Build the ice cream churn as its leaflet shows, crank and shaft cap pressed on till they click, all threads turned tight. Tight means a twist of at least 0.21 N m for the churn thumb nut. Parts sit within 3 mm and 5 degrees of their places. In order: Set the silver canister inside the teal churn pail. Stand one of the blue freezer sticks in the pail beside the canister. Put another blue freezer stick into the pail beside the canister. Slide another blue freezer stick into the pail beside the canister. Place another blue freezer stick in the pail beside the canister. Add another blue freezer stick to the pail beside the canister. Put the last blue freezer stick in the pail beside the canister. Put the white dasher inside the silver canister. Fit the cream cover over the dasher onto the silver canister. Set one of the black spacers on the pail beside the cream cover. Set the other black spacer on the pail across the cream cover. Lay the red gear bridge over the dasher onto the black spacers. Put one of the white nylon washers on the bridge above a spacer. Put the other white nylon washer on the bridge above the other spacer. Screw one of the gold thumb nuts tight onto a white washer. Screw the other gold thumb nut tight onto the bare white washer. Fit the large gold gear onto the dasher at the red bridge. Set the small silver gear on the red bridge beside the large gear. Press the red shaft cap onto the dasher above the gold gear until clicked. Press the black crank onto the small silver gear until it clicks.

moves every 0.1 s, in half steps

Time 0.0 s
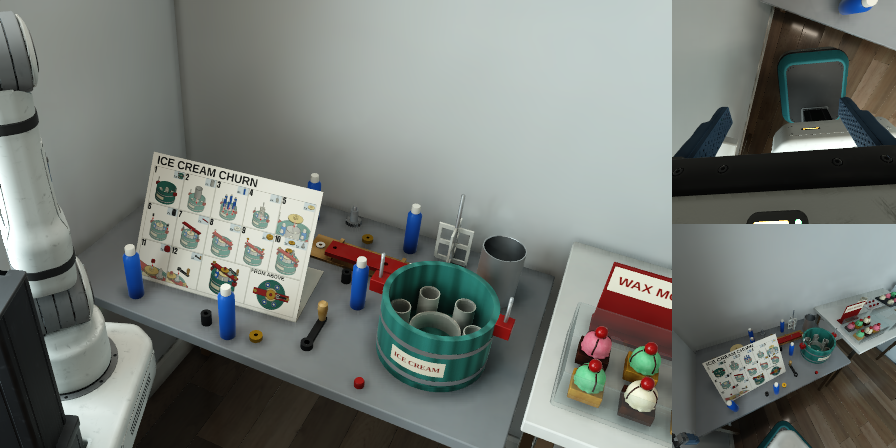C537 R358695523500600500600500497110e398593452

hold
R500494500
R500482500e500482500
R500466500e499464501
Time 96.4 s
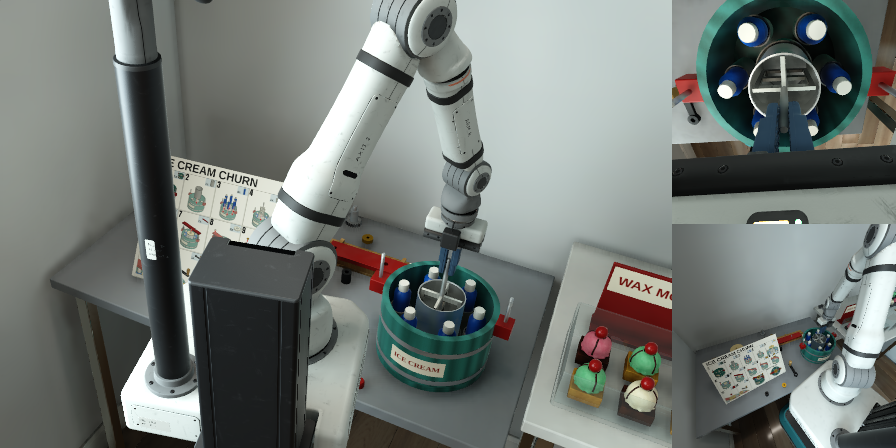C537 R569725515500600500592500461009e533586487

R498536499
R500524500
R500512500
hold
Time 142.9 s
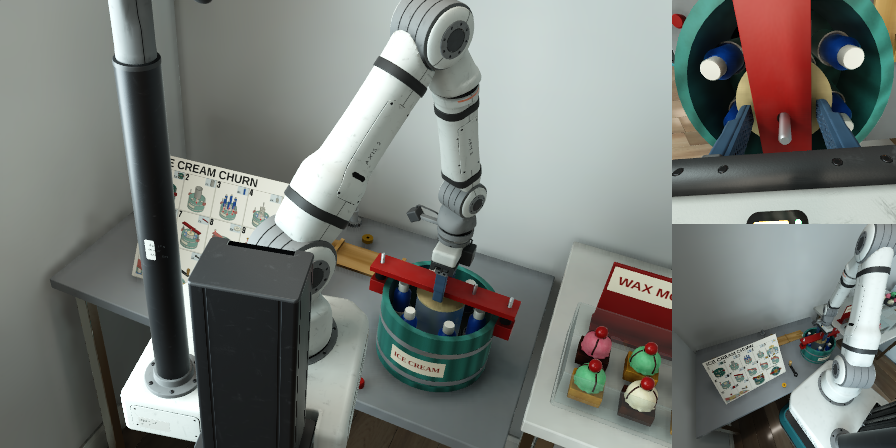C537 R569735514500600500543500590064e540591492

R500442500
R497416500
R494408508500500500476
R477424535500508500500
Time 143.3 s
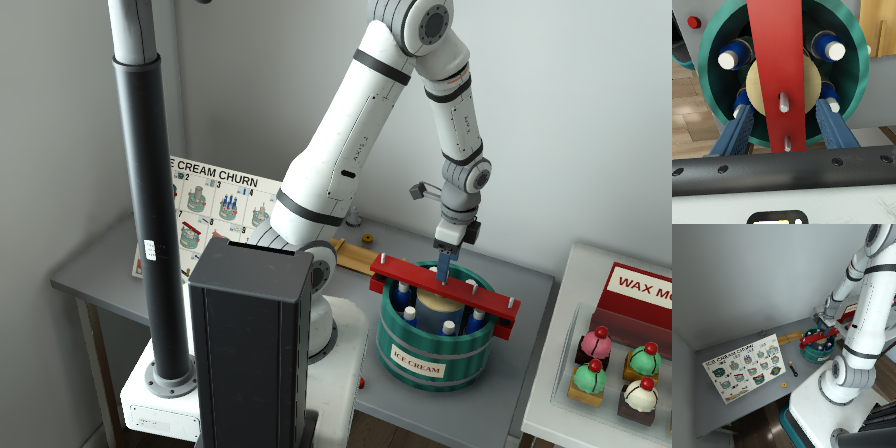C537 R568719515501600500543499590064e528583484

R455454561499518502500
R442488579499522502500
R437510585500522500500
R436518587502522501500
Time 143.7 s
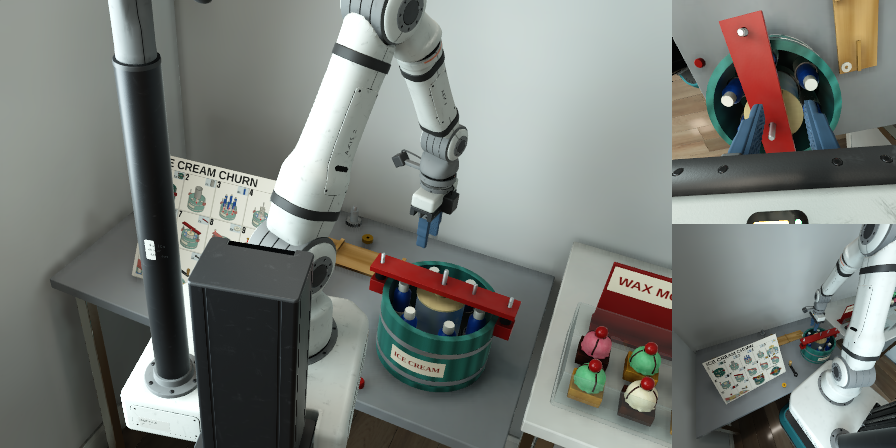C537 R557715530501600500556500583040e520581489

R436518587502522501500
R437518585502524501500
R437518585500524500500
R436518587500522500500
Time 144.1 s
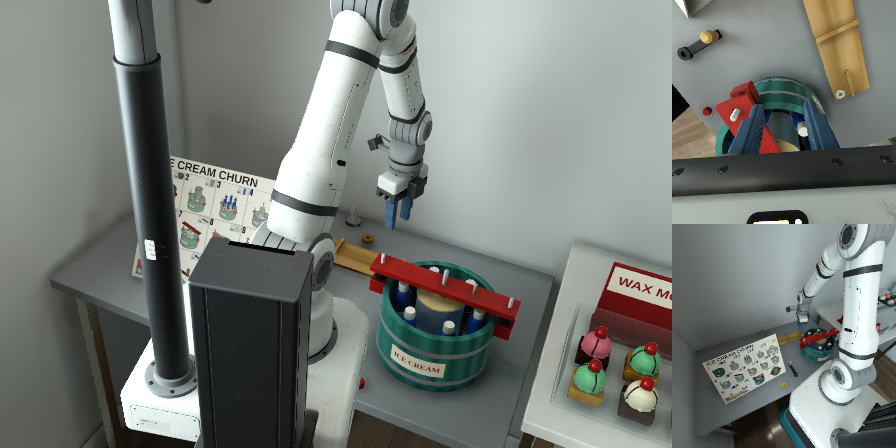C537 R543718549501600500569500572040e516585500

R436520587502522501500
R436518587502522501500
R437518585502522501500
R437518585502522501500
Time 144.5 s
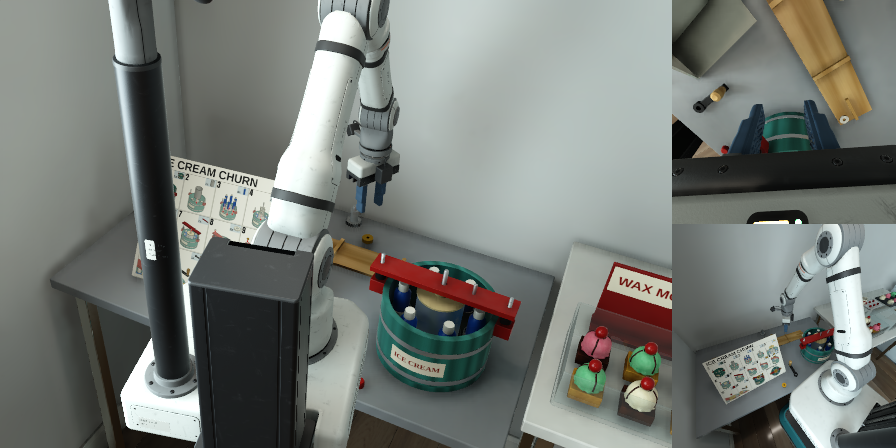C537 R529722567500600500580500560040e511591512

R437520585502524501500
R438524584500524500500
R439532582500524500500
R444548576502526501500
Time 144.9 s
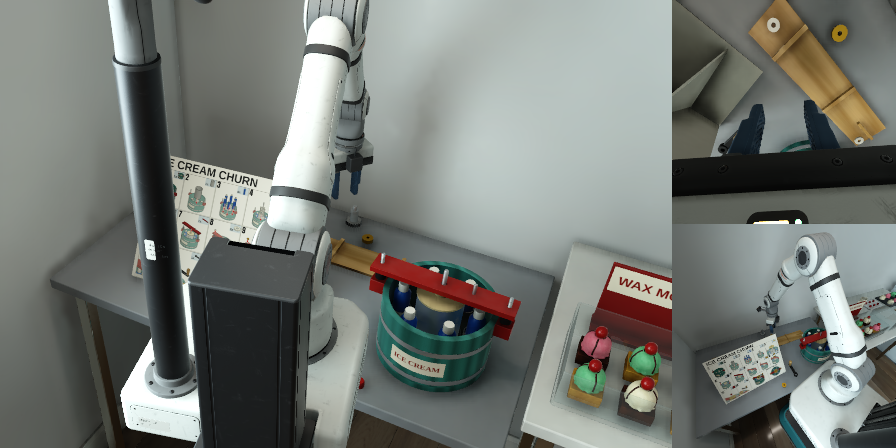C537 R516727585500600499590500544040e505599525

R450564568502524501500
R461580553502514501500
R471592539502506501500
R482598524
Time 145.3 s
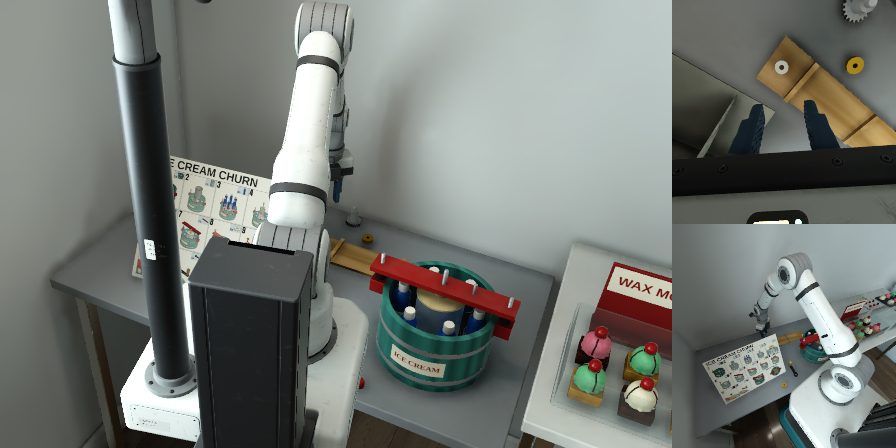C537 R507744597500600500594500533040e501614538

R490596513
R496578505
R500556500
R501530498
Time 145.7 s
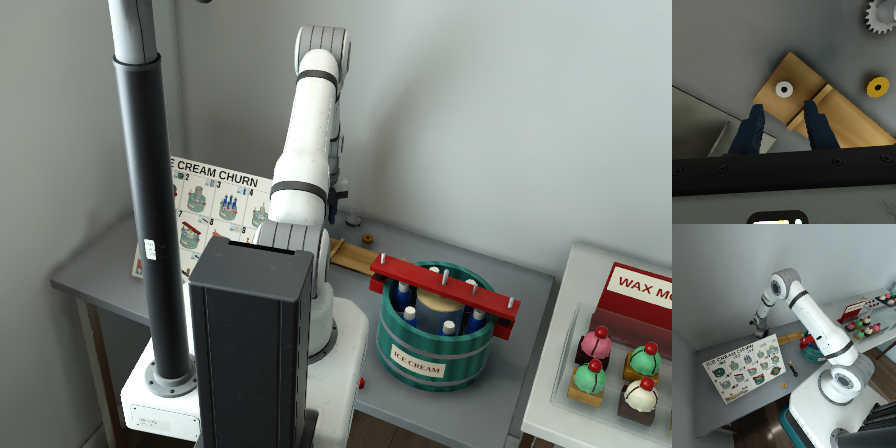C537 R506761599500600500594500533040e501626546

hold
hold
hold
R500520497
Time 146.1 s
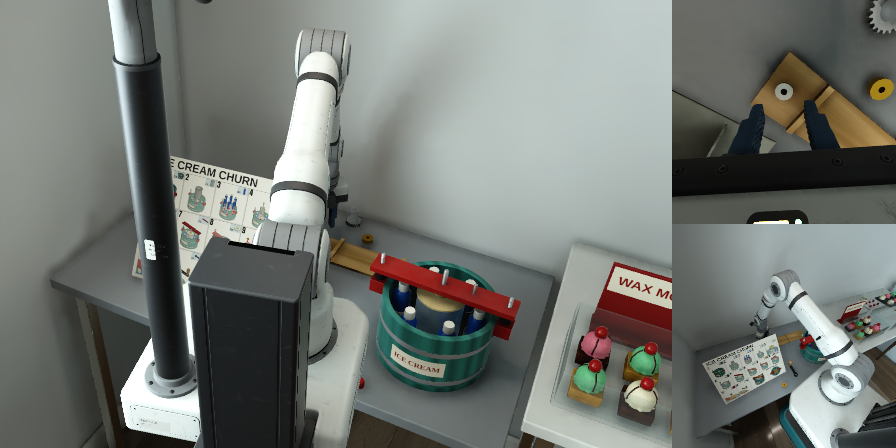C537 R506762599500600500594500533040e501627546

R500540497
R500552497
R500548500
R500544497
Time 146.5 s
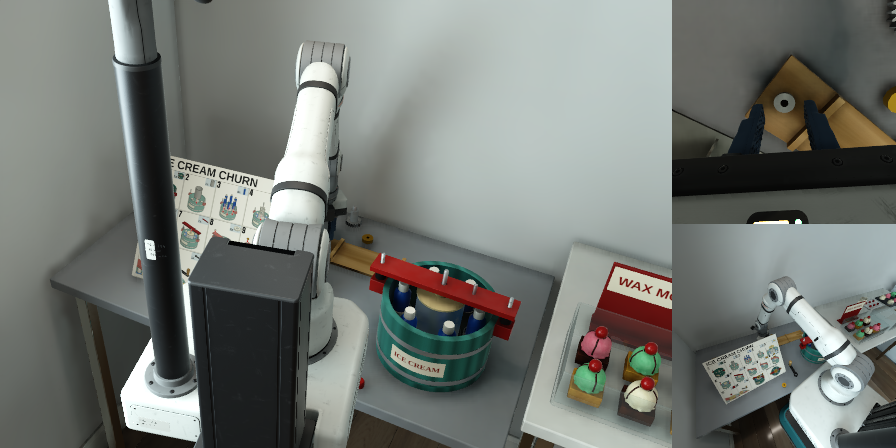C537 R506773599500600500594500533040e502635549

R501534498
R500520500
hold
hold
R500498500500500500477
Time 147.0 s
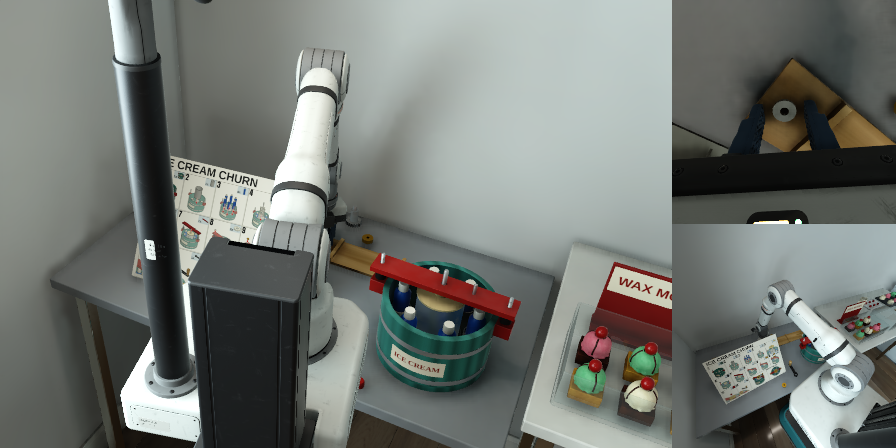C537 R506777599500600500594500533040e502639551

hold
hold
hold
hold
